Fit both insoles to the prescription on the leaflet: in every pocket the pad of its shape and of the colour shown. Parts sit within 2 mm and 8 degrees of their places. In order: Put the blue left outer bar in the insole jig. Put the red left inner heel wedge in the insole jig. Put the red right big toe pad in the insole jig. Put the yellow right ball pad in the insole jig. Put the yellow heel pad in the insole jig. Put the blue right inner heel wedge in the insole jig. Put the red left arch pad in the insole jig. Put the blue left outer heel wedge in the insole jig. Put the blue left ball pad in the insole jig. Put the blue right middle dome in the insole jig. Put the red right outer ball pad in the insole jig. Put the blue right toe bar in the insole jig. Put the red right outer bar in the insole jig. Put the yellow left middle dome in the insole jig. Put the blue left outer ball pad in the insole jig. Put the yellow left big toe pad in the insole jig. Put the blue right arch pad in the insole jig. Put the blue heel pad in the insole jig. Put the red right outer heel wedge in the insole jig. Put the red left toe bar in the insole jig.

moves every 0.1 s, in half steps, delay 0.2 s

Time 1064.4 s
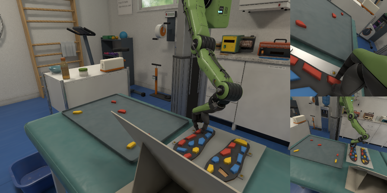C521 R558605421503600497444504583006t515531625i516558625m507545563r490543555e567522465

Rt500498499i499504500
hold
Ri499505501
Ri499505501
Rt500501501m500499505r500499504
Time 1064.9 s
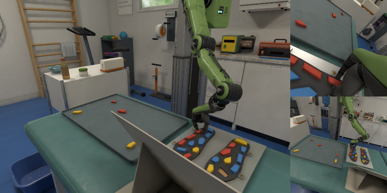C521 R558605421503600497444504583010t515528624i516561624m507545564r490542556e567522465

Ri500502500m500500504r500499505
Rm499500505r500499505
R500498500m499501504r500499505
R500496500m500500502
R500494500m500500502
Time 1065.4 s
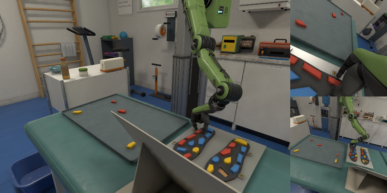C521 R558605421503600497444504583012t515528625i515565625m506544569r490541562e567522465

R500486500501500502500m500500502r500500502
R500478500
R480476501502498504500m500500502
R446476501505496504500
R420480503506494504500
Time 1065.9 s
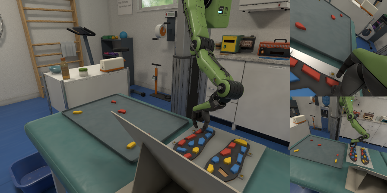C521 R558602421502600498443503582012t515529625i515565625m506544572r490540566e564524468

R413490506505492504500m500499501
R421496509503492505500
R437496510503494505500m500500501
R461494507502496504500m500500501
hold
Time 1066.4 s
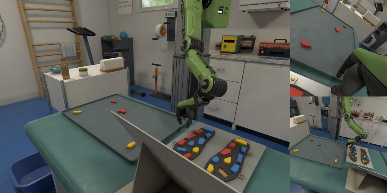C521 R537598422497600502438497579011t515529625i515565625m506543574r490540566e553524470

hold
R500500500
hold
hold
B500500498
B501500491
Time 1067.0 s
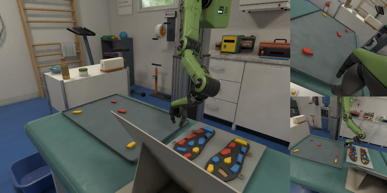C521 R533598423496600502437496578011t515529625i515565625m507543574r490540566e551525470

B503500480
B504500468
R498500501 B504500459
R498500501 B505500450
R498500501 B507500443
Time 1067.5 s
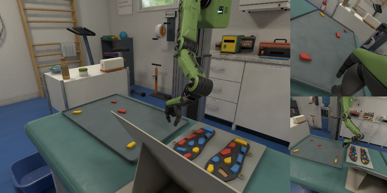C521 R524598427496600503443496582011t515529625i515565625m507543574r490540566e544525474

B508500435
B508499430
B508499426
B509499424
B509499422
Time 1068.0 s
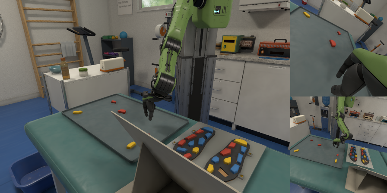C521 R496598444497600504464495593011t515529625i515565625m507543574r490540566e526525486

R500500500 B509499423
B509499425
B509499427
B508499431
B507499438
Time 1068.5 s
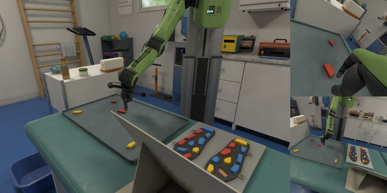C521 R468598474498600504493496600011t515529625i515565625m507543574r490540566e509524505

B506500445
B505500453
B504500462
R502498499 B503500472
B502500482
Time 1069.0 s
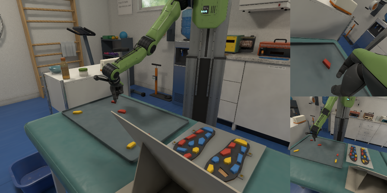C521 R454598501499600505515496599011t515529625i515565625m507543574r490540566e501524520

B501500492
R504500498
hold
hold
hold
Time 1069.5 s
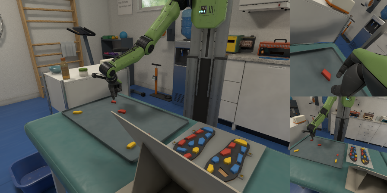C521 R452598506499600505519496598011t515529625i515565625m507543574r490540566e500525523

R486520530502502499500t500497499i499503500
R473538557504506498500
R476538546501504497500t500497500i500502500
R488528524496500497500
R497522511496500500500
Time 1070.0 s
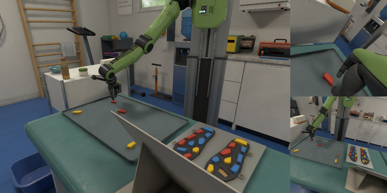C521 R449603514500600506522494597014t515526624i515567625m507544574r490540566e496521521

R498518505496500500500
R499514503496500500500
R498508501496502502500
hold
hold
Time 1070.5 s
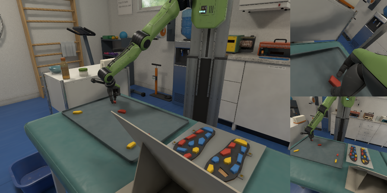C521 R448608516501600502522498598016t515525625i515567625m507544574r490540566e494517517

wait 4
R501500502
hold
R500500500
hold
hold
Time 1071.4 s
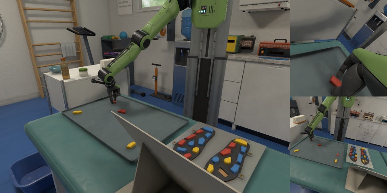C521 R447609516501600501522499597016t515525625i515567625m507544574r490540566e494516517

Rt501506500i500496500
hold
Rt500506500i500496500
Rt500505500i500496500
Rt500505500i500496500
Rt500505500i500496500
Rt500503499i500497499
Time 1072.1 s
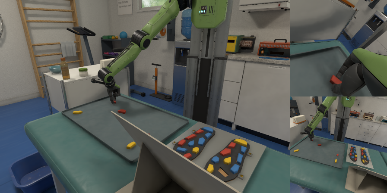C521 R447609516501600501522499597005t515533625i515562626m507544574r490540566e494516517

Rt500507497i501493497m500500498r500500498
Rt501511496i502489496m500500497r500500497
Rm500500497
R500496500m500500497r500500497
R500492500502500499500m500500497r500500497
R500486500504500498500m500500497
